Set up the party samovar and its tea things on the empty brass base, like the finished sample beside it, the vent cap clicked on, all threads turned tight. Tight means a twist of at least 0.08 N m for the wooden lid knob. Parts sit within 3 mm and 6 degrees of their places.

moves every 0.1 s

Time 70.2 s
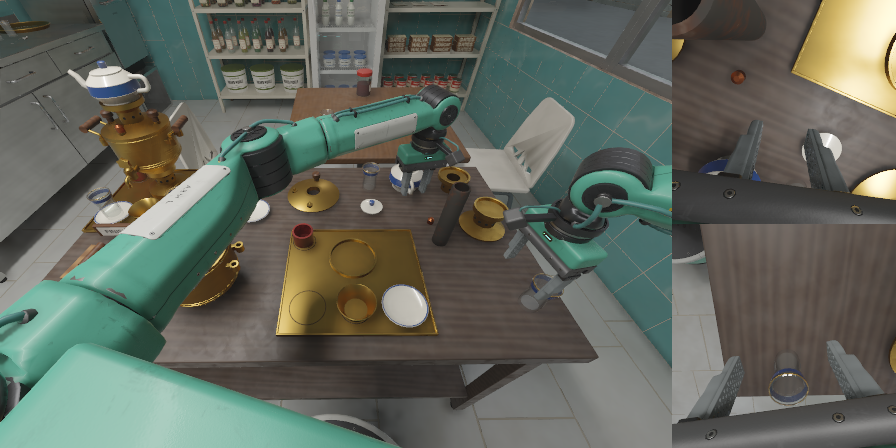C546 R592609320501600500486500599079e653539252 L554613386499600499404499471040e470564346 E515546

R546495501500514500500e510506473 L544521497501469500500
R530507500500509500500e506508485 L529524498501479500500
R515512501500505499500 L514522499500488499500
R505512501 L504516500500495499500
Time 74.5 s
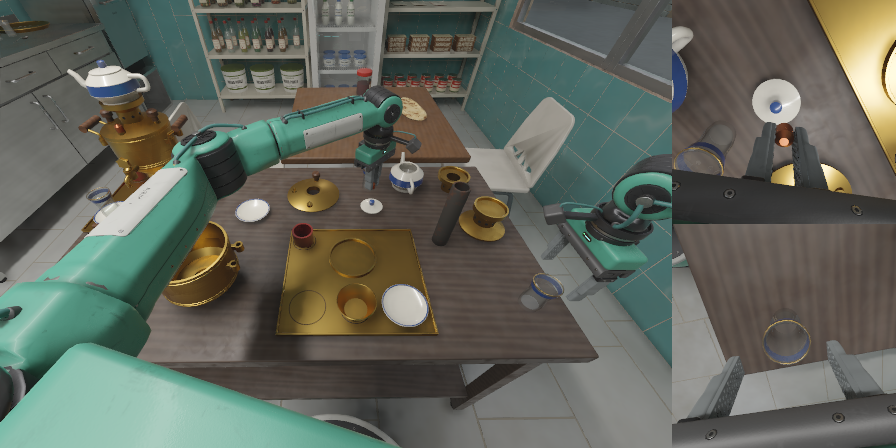C546 R607612320501600500501500600079e656543243 L523617399500600501433501426017e445567350 E515546

L436502518500493500500e455502500
L437502518500493500500e457502497
L437502518500493500500e459501495
L437502518500493501500
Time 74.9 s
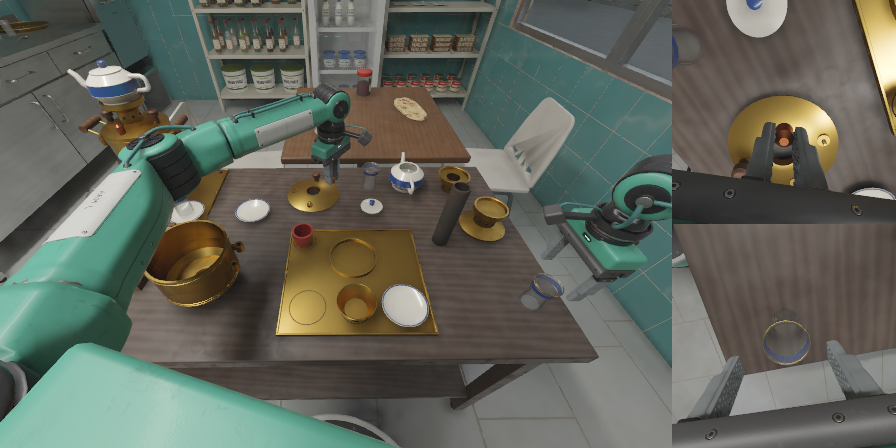C546 R607612320501600500501500600079e656543243 L495618408500600501441501419017e424567349 E515546

L437502518500494501500
L439504518500494500500
L450510514500495500500
L466516509500496500500e486503495
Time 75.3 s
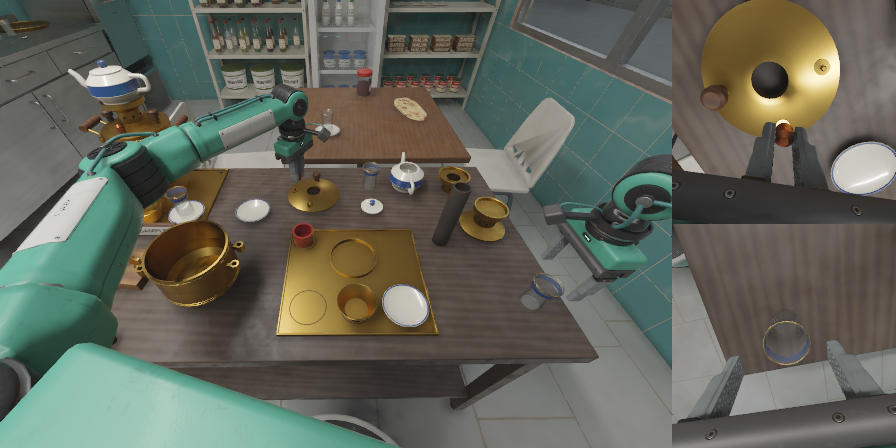C546 R607612320501600500501500600079e657543243 L472622415500600500448500415017e410569345 E515546

L482517505e495503498
R500499499 L493513502e502508500
L499507499e503507500
Le503501501
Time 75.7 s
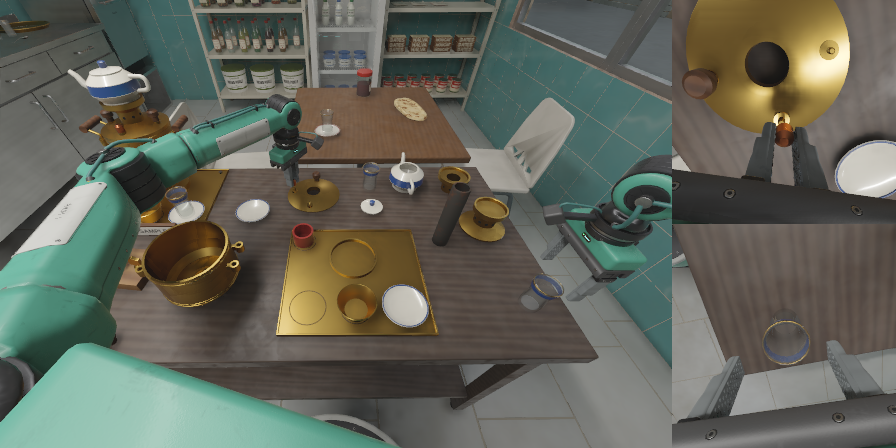C546 R607612320501600500501500600079e657543243 L469627416500600500449500414017e408571344 E515546

L500499499
hold
hold
hold
L501499499
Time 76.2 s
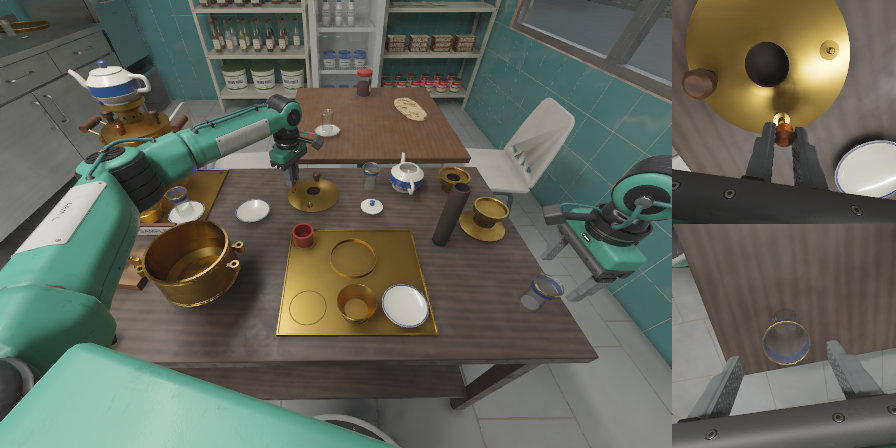C546 R607612320501600500501500600079e657543243 L469627416500600500449500414017e408571344 E515546

hold
L501499499
hold
hold
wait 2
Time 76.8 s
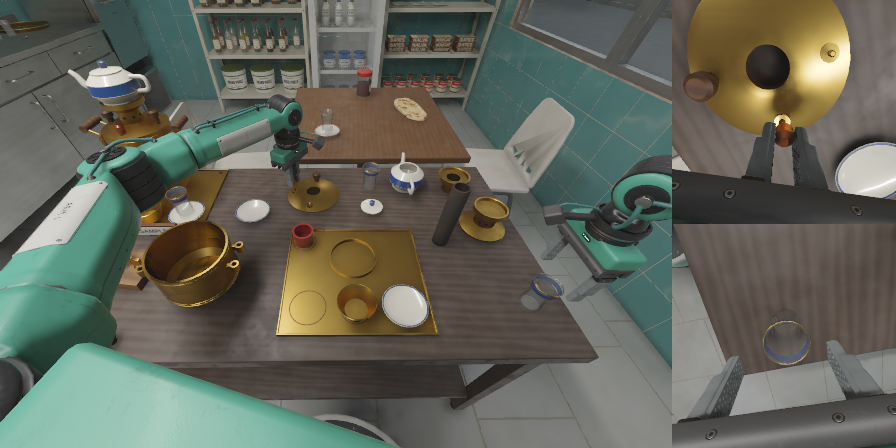C546 R607612320501600500501500600079e657543243 L469627416500600500449500414017e408571344 E515546

Le502491502
Le502482503
Le503482503
hold
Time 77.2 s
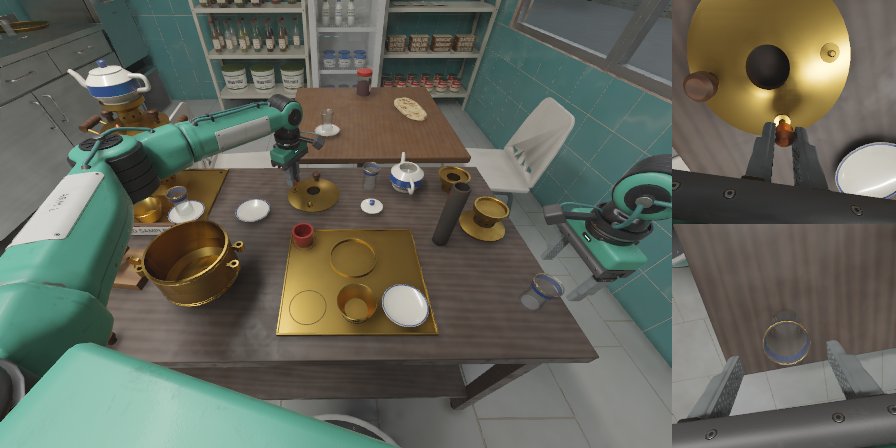C546 R607612320501600500501500600079e657543243 L469627416500600500449500414017e408565345 E515546

hold
Le504498502
hold
hold
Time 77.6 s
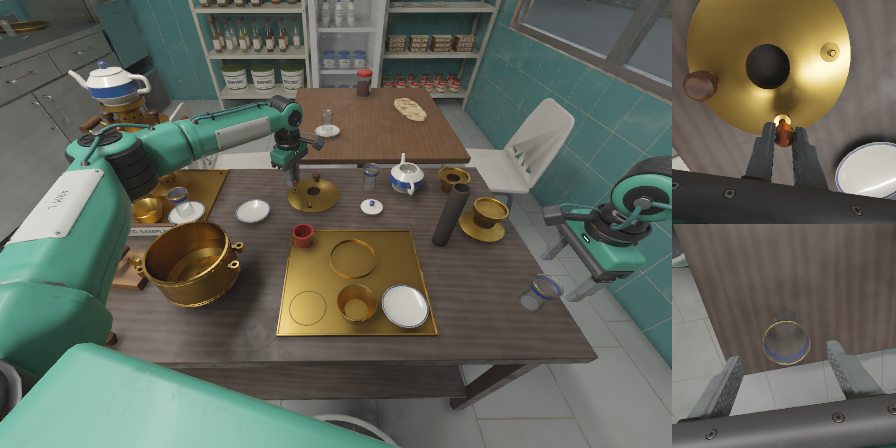C546 R607613320501600500501500600079e657543243 L469628416500600500449500414017e408564345 E515546

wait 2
L499500500
L499502500
L499504500
L499504500501500500500
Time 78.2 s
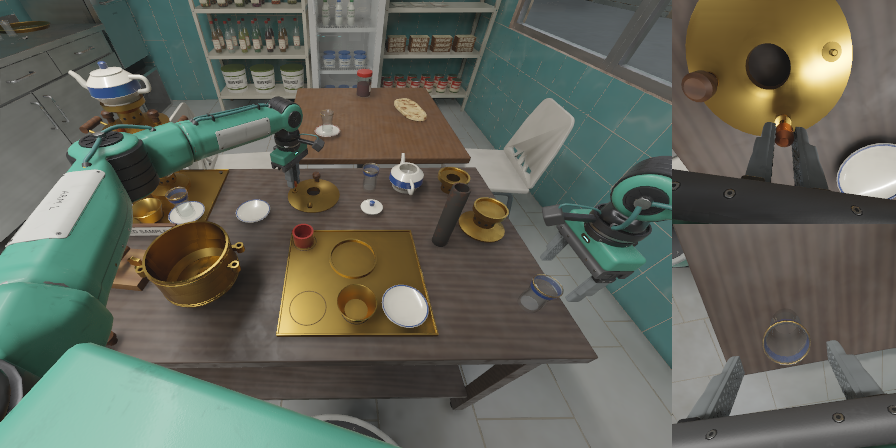C546 R607613320501600500501500600079e657543243 L469629416500600500449500414017e408565345 E515546

L499504500
L499505500
L500505500
L500504499
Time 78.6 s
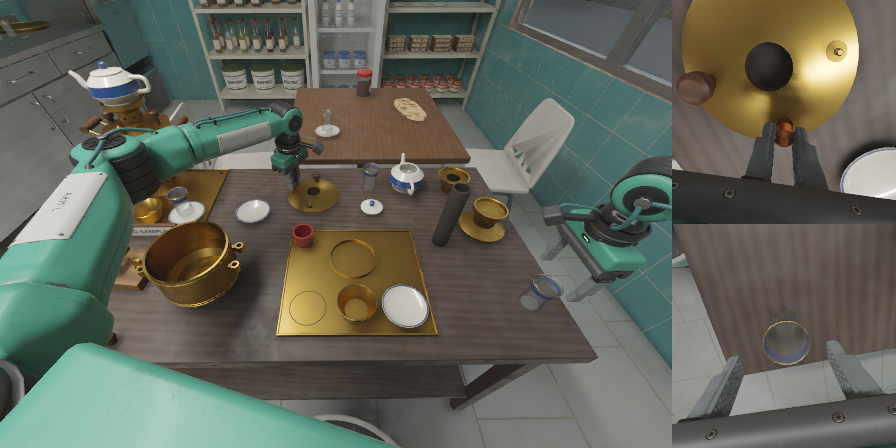C546 R607613320501600500501500600079e657543243 L469631417500600501449501414017e408566345 E515546

L499504499
L499504499
L499504499
L500502500
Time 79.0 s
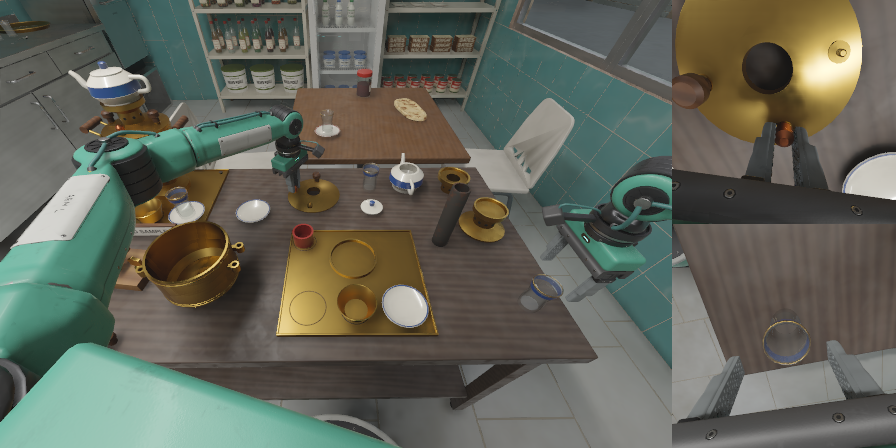C546 R607613320501600500501500600079e657543243 L469633417500600501449501414017e408567345 E515546

L500499499
hold
hold
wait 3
L499499500500500500515
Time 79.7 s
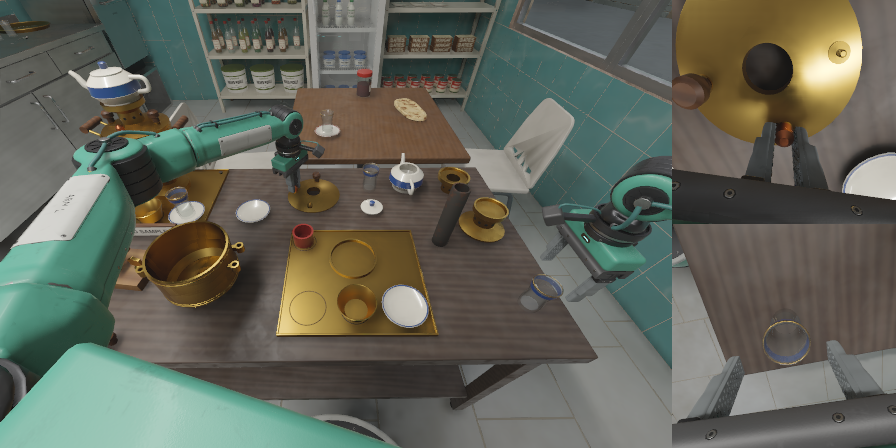C546 R607613320501600500501500600079e657543243 L469633417500600501449501414017e408567345 E515546

hold
hold
hold
L500498499
L500494499
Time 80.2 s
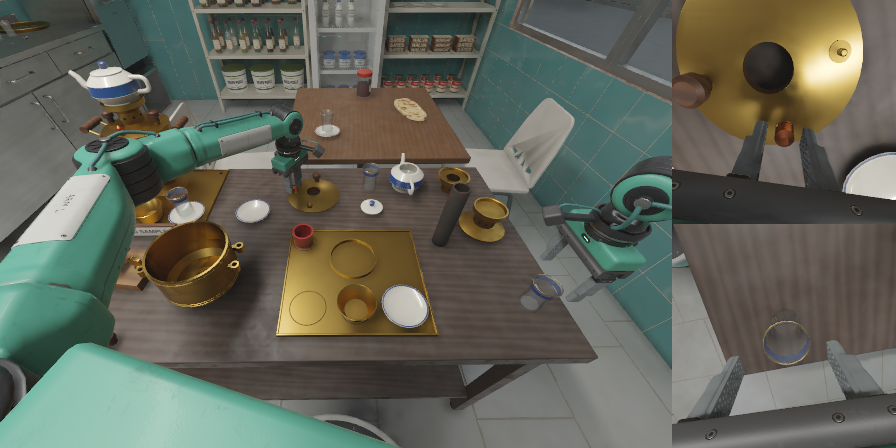C546 R607613320501600500501500600079e657543243 L469633417500600501449501414032e409567345 E515546

L500490499
L499488499499500500500
L499489499
L500493499
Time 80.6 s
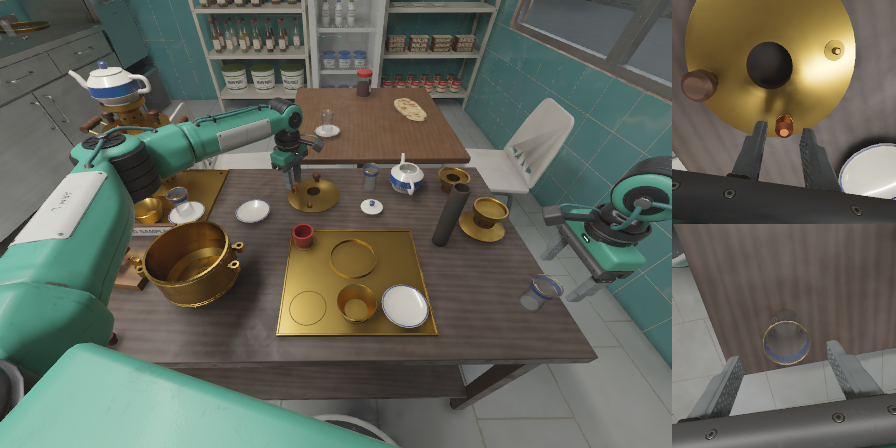C546 R607613320501600500501500600079e657543243 L469629417500600500449500414032e409565345 E515546

hold
hold
L499500499500500500468
hold
hold
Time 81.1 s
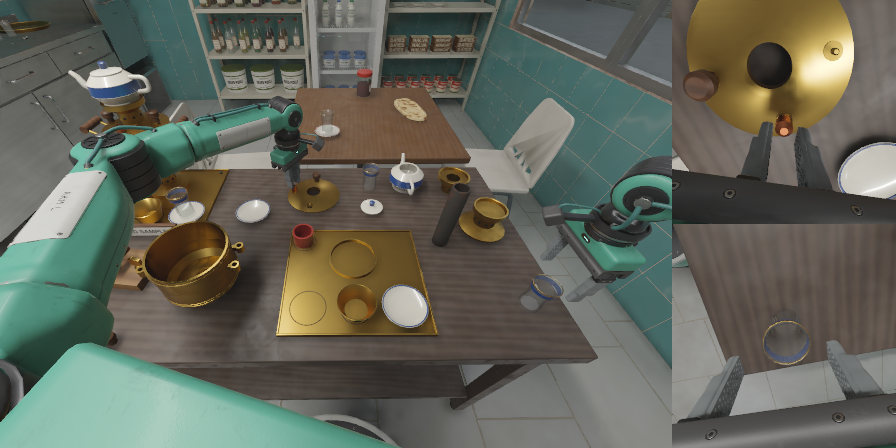C546 R607613320501600500501500600079e657543243 L469629417500600500449500414011e409565345 E515546

hold
hold
L500499499
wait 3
L499500499
L499503499
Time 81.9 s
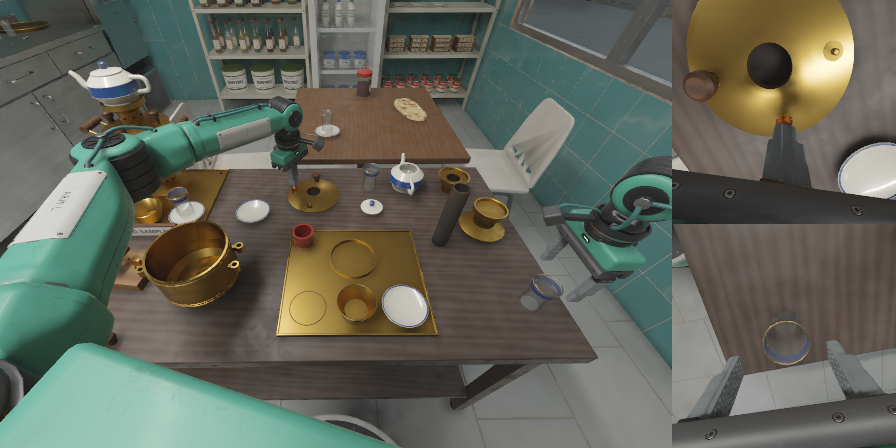C546 R607613320501600500501500600079e657543243 L469629417500600500449500414000e409565345 E515546

L500506499
L500506499
L500508499
L500511499
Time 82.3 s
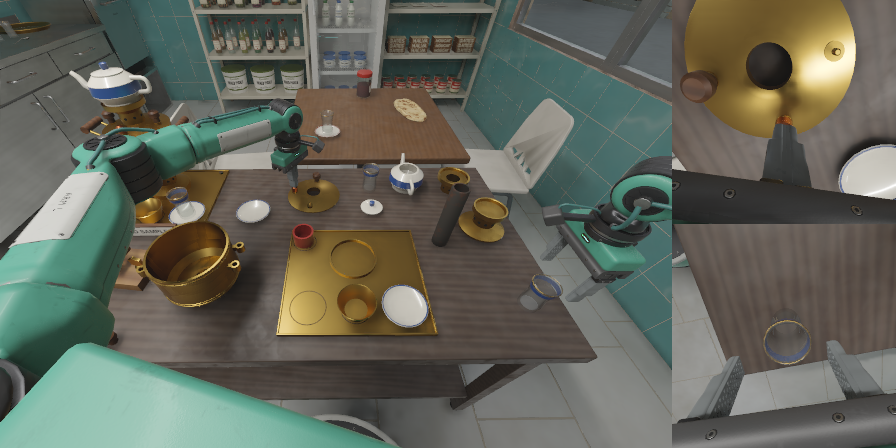C546 R607613321501600500501500600079e657543244 L469630417500600501449500414000e409566346 E515546

L499512499
L500512499
hold
hold
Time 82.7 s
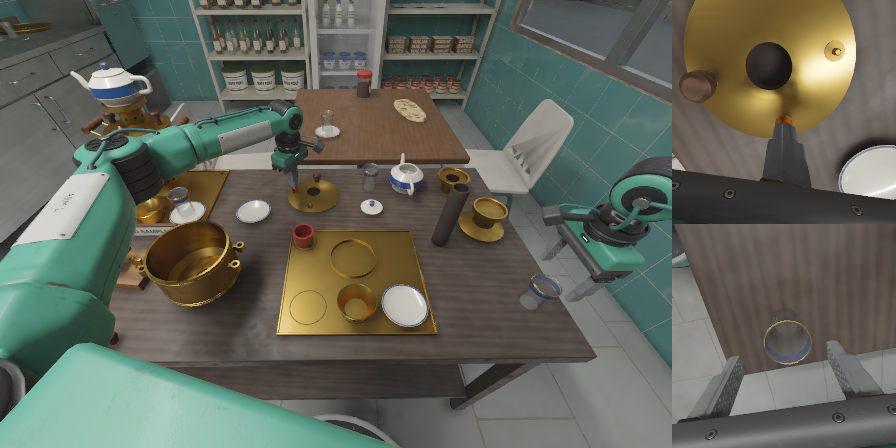C546 R607613321501600500501500600079e656543244 L469630418500600501449500414000e409567346 E515546

R500505501 L500506499
R501513501 L500498499
R501521500 L500482499
R501524499500500501500 L499463496500500500510
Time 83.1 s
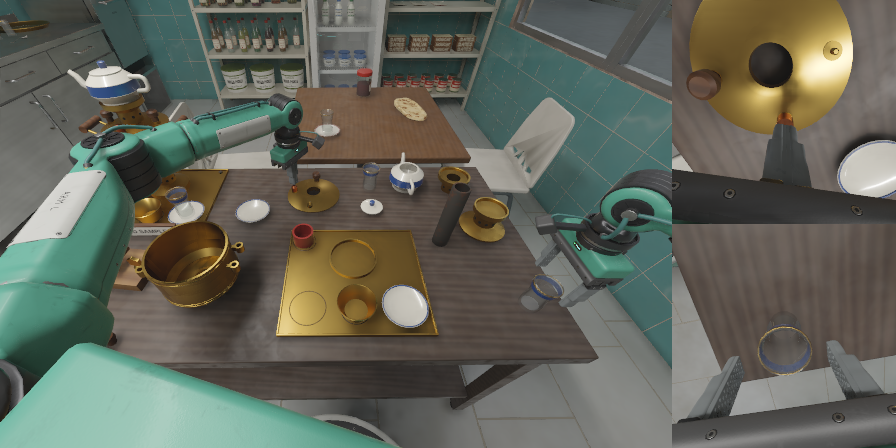C546 R607620320500600500501500600079e657545243 L469625416500600500449500414000e409565345 E515546

R501521498 L494451486501503500500
R500514498e500505503 L490448476500506500513e478477492
R499507499e499501504 L487449470499507499500e474476489
L487452468499508499509
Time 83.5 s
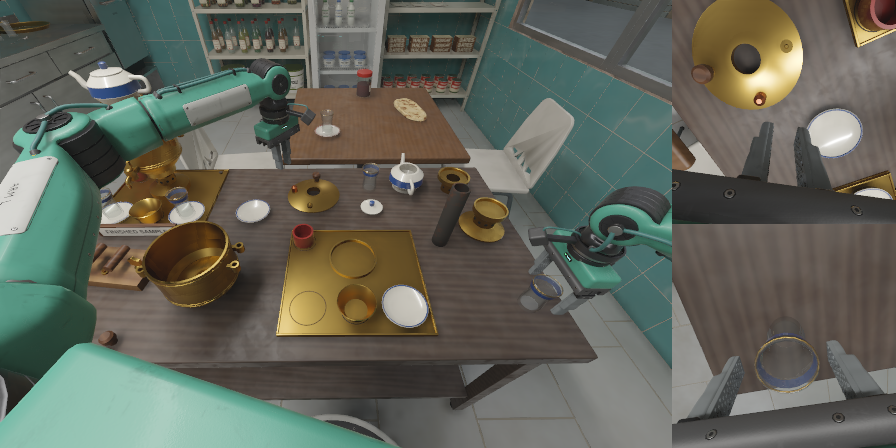C546 R608626320500600500501500600079e657548245 L465603407500600500442500419029e399556342 E515546

L488458471499507500500
L490466475500506501500
L494483484
L497497493499502500500
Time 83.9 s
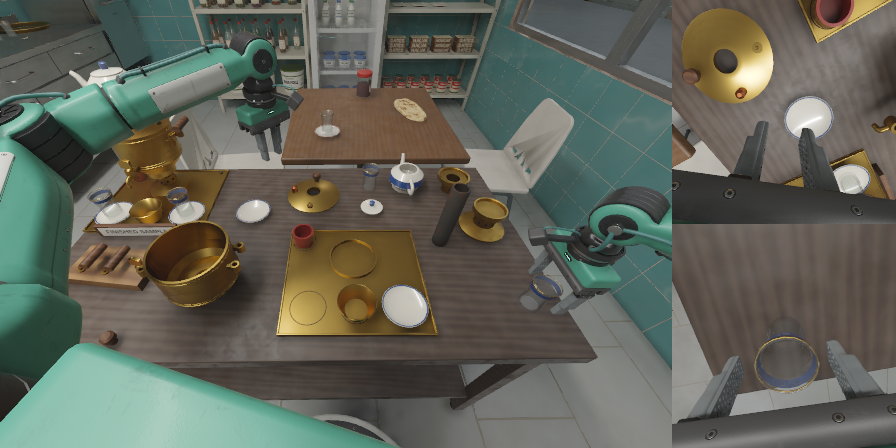C546 R608626321500600500501500600079e657548245 L461592398500600501436500423030e391551337 E515546

hold
L499501499
hold
hold
hold
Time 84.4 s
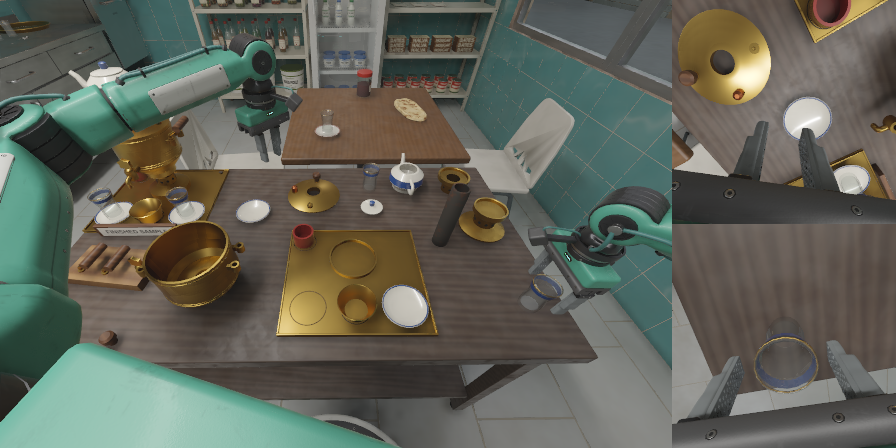C546 R608626321500600500501500600079e657548245 L461593398500600500435500424030e391551337 E515546

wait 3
R501500499
hold
R500499499
hold
R499499499500500500466
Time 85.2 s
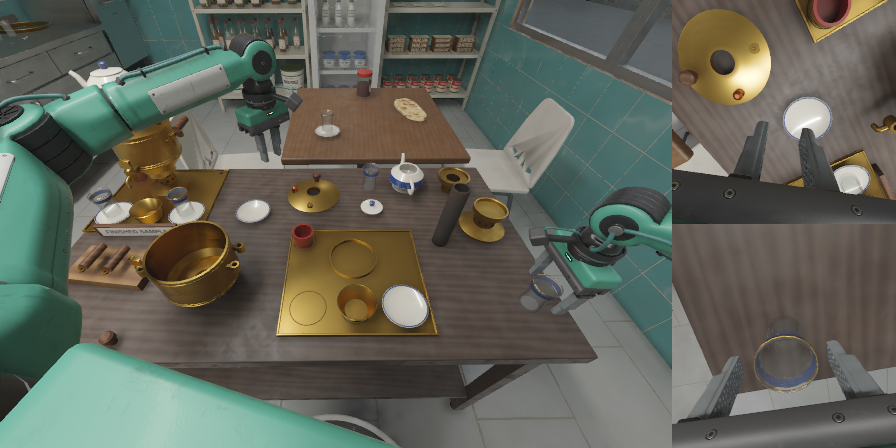C546 R608626320500600500501500600079e657548245 L461593398500600500435500424030e391551337 E515546

hold
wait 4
R500499499500500500492
hold
hold
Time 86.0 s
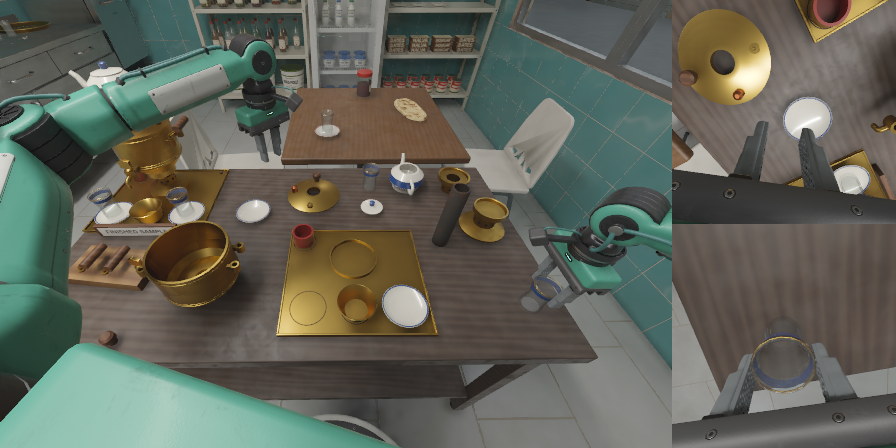C546 R608626320500600500501500600052e657548245 L461593398500600500435500424030e391551337 E515546

hold
hold
R499492499 L496504499500499500507
R498482499 L492511498500498500528
R492472499500498500500 L484522497500496500500
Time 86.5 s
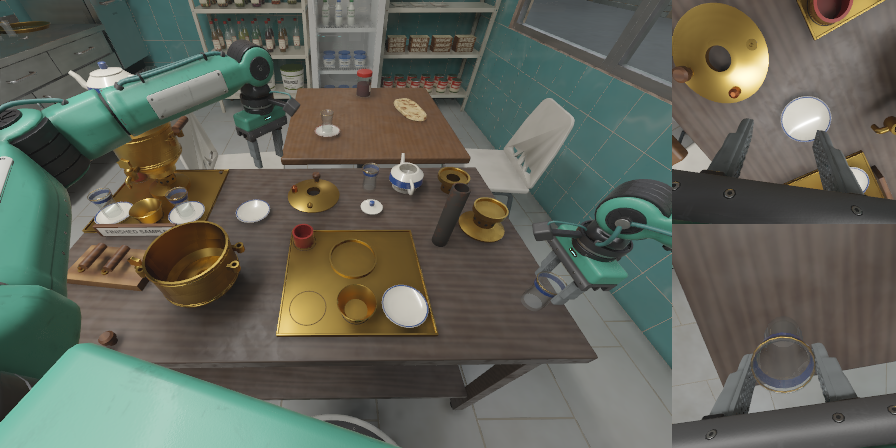C546 R607621320500600500501500600052e657547244 L459596398500600500437499422058e389552336 E515546

R483466498500495500500 L477532496500494500529
R464471498500490499500e492485519 L471541496501493499500e479515487
R446481498500485499500e486483533 L468546496501493499531e479515485
R436489498500482500500e481486542 L469544496500493500500e482515487
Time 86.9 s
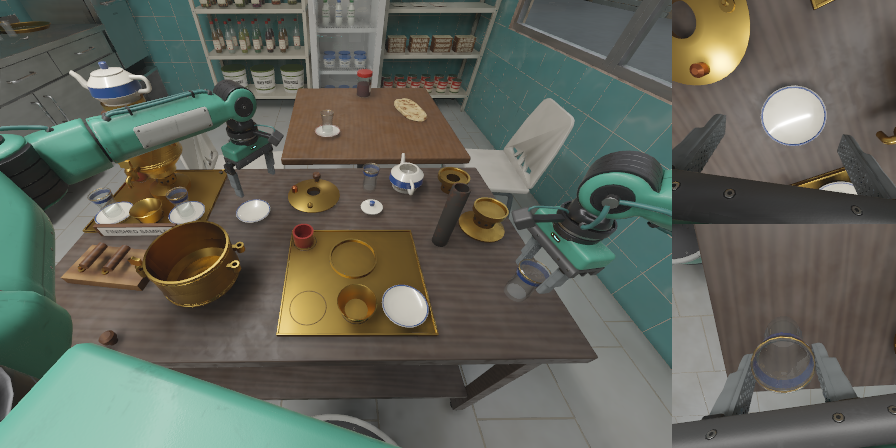C546 R590610320501600500483500599052e654540252 L446615396500600500446500416110e380558331 E515546

R434495497500481500500e477490547 L475537496500494500500e486513491
R433497496500481500500e472491550 L486525497
R432497496500481501500e466491551 L494515497500499500500
R433498497500481501500e462493550 L498506498
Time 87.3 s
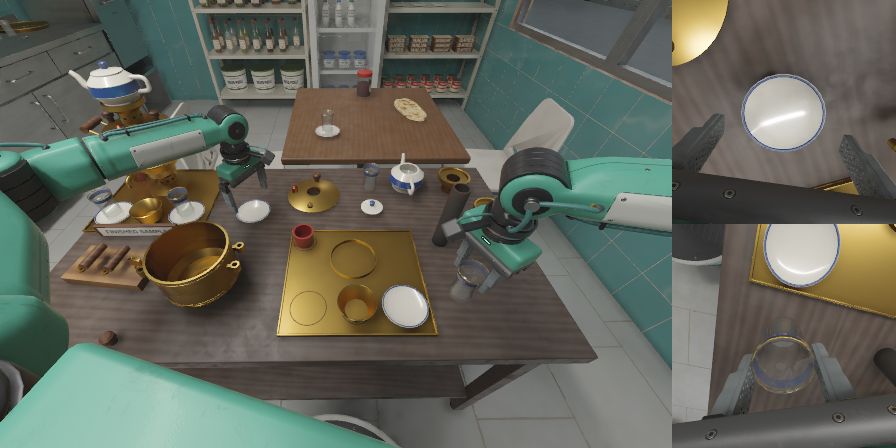C546 R560609319501600500455500589052e642535273 L441626395501600500449500414110e376563327 E515546

R435499497500481500500e458495549 L499501499
R447505497500484500500e463501540
R462512498500489501500e472507529
R480516499500494501500e485509517
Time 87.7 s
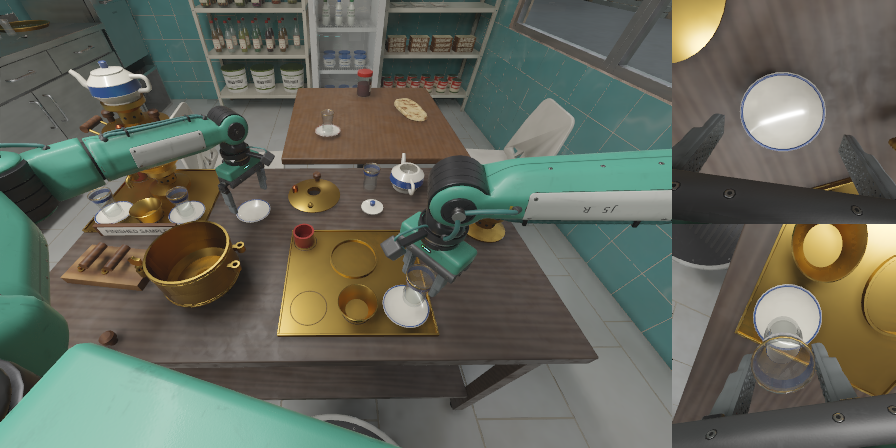C546 R539613318501600500437501578052e626535290 L441626395501600500449500414110e377563327 E515546

R494514499
R499508499
R500502499
hold
hold
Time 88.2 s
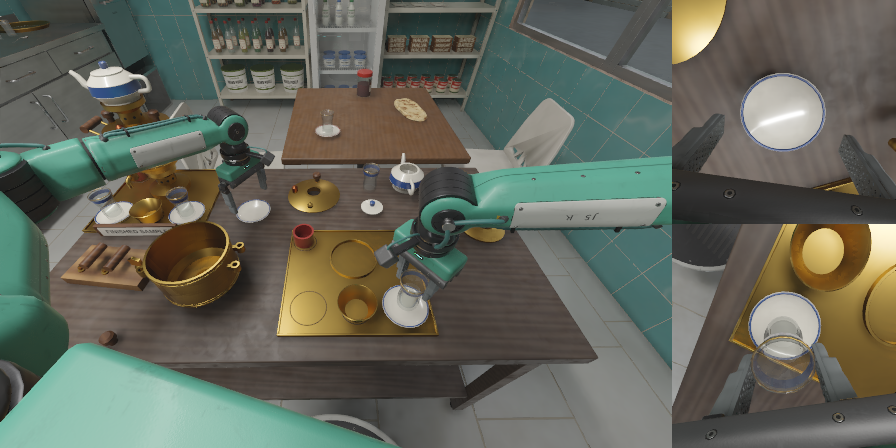C546 R538616318501600500437500577052e624537293 L440626395501600500449500414110e376563327 E515546

hold
hold
R502499498
hold
hold
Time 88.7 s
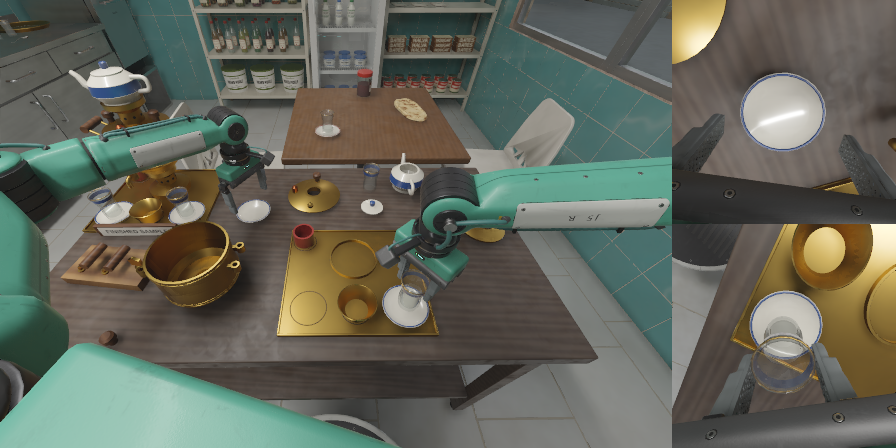C546 R538616318501600500437500577052e624537292 L440626395501600500449500414110e376563327 E515546

hold
R501503500 L501504499
R501508501500500501500 L501511500
R501513502 L501520500
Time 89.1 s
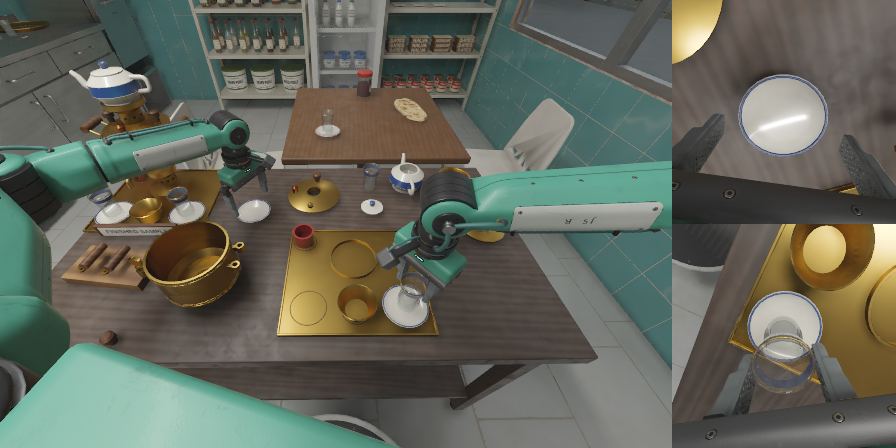C546 R539619319500600500437500577052e624539293 L441630396500600500449500414110e377564327 E515546

R501515501 L501524500501499501500
R500512500 L501520499
R500507499 L501513499500500500500
R501503499 L500506499
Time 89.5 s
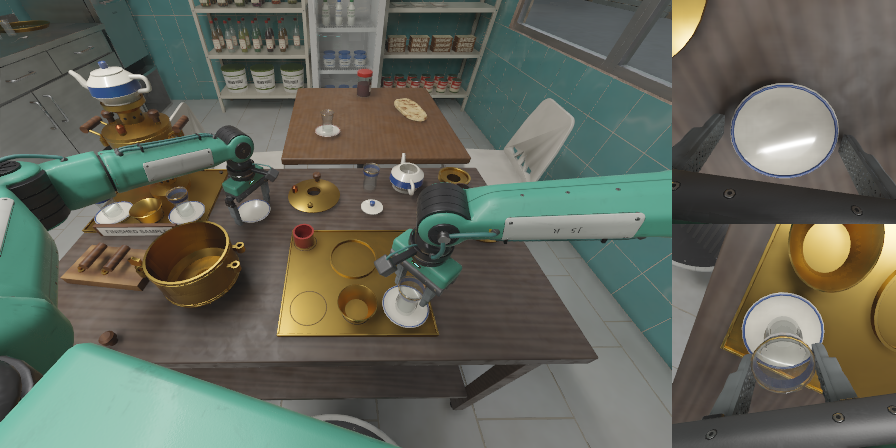C546 R539623319500600500437500577052e624542294 L441638396500600500450500413110e378567327 E515546

hold
hold
L501498499501500500478
hold
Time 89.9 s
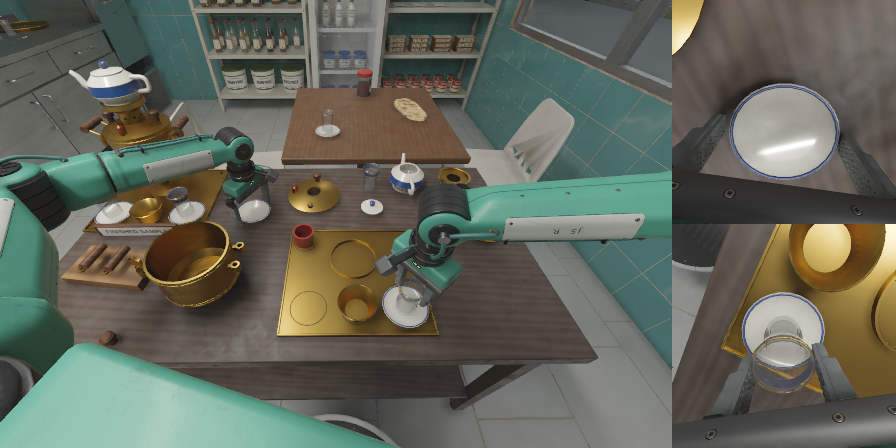C546 R539624319500600500437500577052e624542294 L441638396500600501450500413097e378568327 E515546

L501498499500500500500
hold
hold
L500498499500500500496
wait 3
R500500499500500500517 L501499499
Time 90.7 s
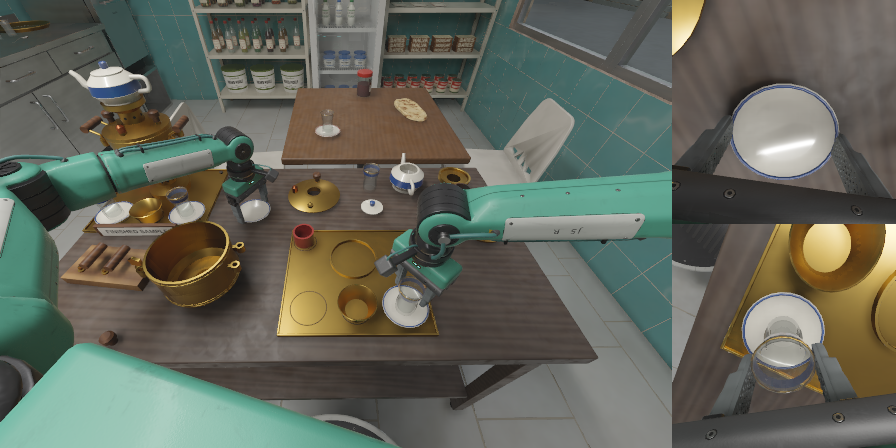C546 R539623319500600500437500577052e624542293 L441638396500600500450500413091e378568327 E515546

hold
hold
hold
R501496498 L500495499
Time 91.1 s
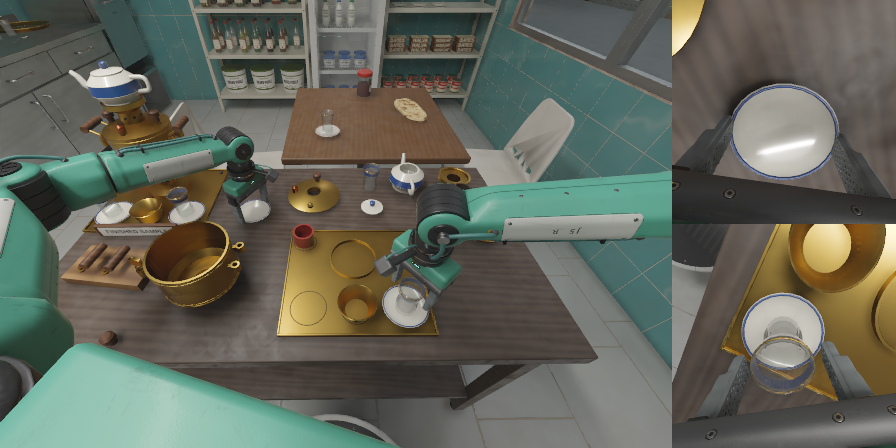C546 R539624319500600500437500577069e624542294 L441638396500600500450500413091e378568327 E515546

R501490498 L500488499
R501480498 L503477497
R503469498 L506467494500501500500e499487500
R512462495500503500500 L514462487500504500500
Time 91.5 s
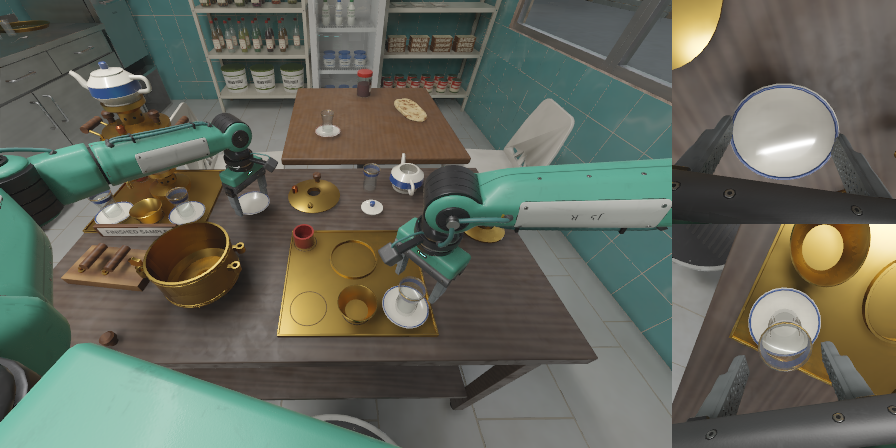C546 R540614319500600500437500578069e625538291 L442628394500600500449500414091e377565327 E515546

R527462491500506501500 L526462476500508500500
R541466488500509501500e532485460 L537469466500510501500
R549470485500511500500 L544478460500512501500e509494508
R551473484500512499500 L546485458499513500500e513493511
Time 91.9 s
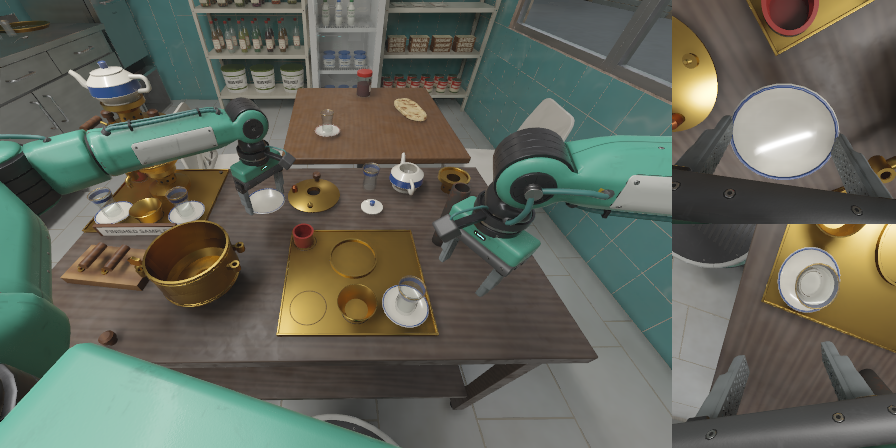C546 R558599313499600500449499586069e638530275 L459615379499600501435500424091e378560329 E515546

R552474484500513500500 L547487457499513499500
R547480485499511500500 L547488457500513500500
R538488488499509499500 L547487457500513500500
R525496493500506499500 L547487457499513500500e531493519
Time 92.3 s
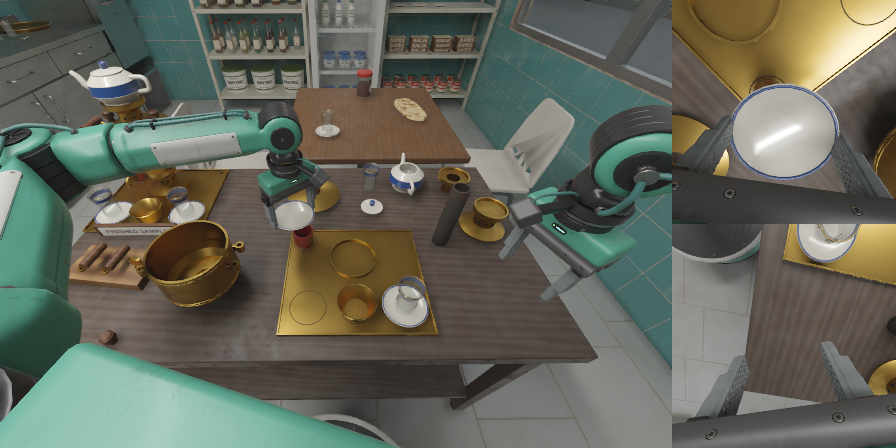C546 R576591308499600500463500593069e650532255 L479610360499600501421500438091e387558335 E515546

R511504496 L547487457499513499500
R503507498500501500500 L546487457500513499500
L546487457500513500500
L546487457499513500500
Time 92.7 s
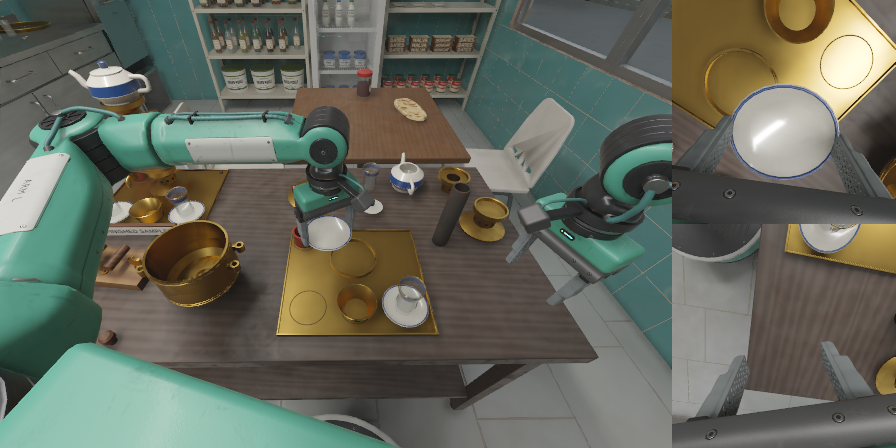C546 R578593308499600500465500594069e652534252 L499605341499600501411500455091e404555344 E515546

L546487457499513500500e551490516
Re498497502 L541494462500511499500
L530504472500508499500
L517512483500505499500
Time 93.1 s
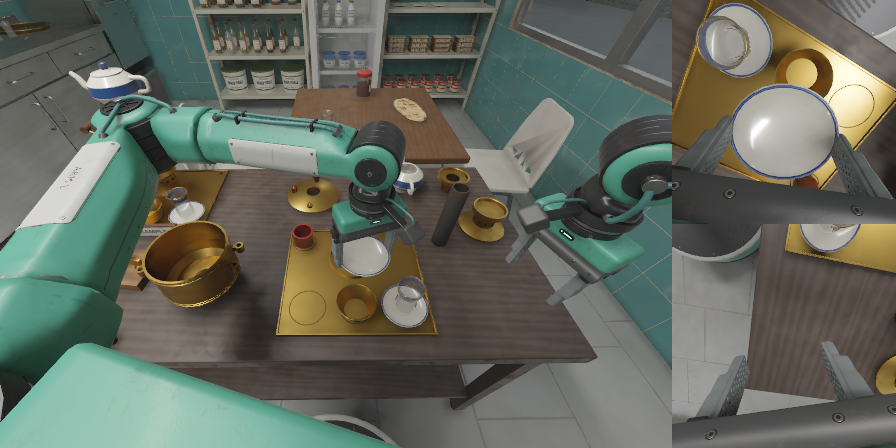C546 R578594308499600500465500594069e651533252 L515604327500600500405500469091e423552349 E515546

L507514492500503500500
L501509497
L499504499
hold
